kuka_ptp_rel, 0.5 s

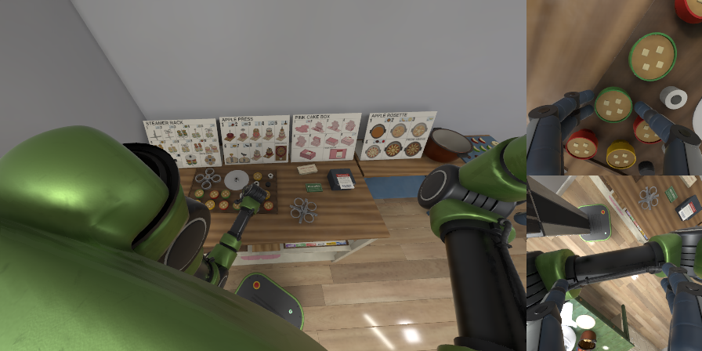R joints -4 76 129 -3 115 2, 274 -203 1500, 0 0 -100, 100 0 0, 126, tips 0 -75 146, 12 74 147, -12 74 147. L joints 9 -11 104 -33 -70 -122, 421 331 834, 0 0 -100, 47 88 -1, 56, tips 0 37 145, 12 -36 146, -12 -36 147. Torso joints 709. Base. Head 33 54. Camera 95 40 1706, 49 32 -81, 54 -84 0

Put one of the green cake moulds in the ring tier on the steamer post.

L: PTP_REL {A1 0.04, A2 0.01, A3 -0.05, A4 0.01, A5 0.06, A6 -0.02}
L: GRIP(43.5)
L: SET_thumb({thumb_x 0.0, thumb_y -5.5, thumb_z 0.0})
L: SET_index({index_x 0.0, index_y 9.5, index_z 0.1})
L: SET_middle({middle_x 0.0, middle_y 5.4, middle_z 0.1})
